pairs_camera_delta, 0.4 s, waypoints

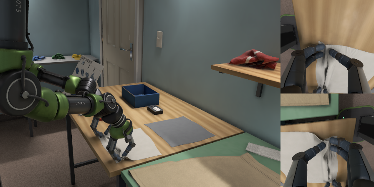R -74 243 921, -3 95 32, -88 13 -46, 9, tips 0 -12 141, 12 14 143, -12 14 144. L -170 184 1091, -3 95 32, 88 -13 46, 12, tips 0 13 140, 12 -15 143, -12 -17 143. Base. Camera 537, 3 -95 -32

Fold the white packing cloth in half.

R: position x=+0 y=+1 z=+0 rotation rx=+0.1 ry=+0.0 rz=-0.1 grip=+5 thumb thumb_x=+0 thumb_y=-3 thumb_z=+3 index index_x=+0 index_y=+1 index_z=+1 middle middle_x=+0 middle_y=+1 middle_z=+1 | L: position x=+0 y=+0 z=+0 rotation rx=+0.0 ry=+0.0 rz=-0.1 grip=+14 thumb thumb_x=+0 thumb_y=+10 thumb_z=+5 index index_x=+0 index_y=-7 index_z=+3 middle middle_x=+0 middle_y=-6 middle_z=+3 | base forward=+0 left=+0 turn_left=+0.0
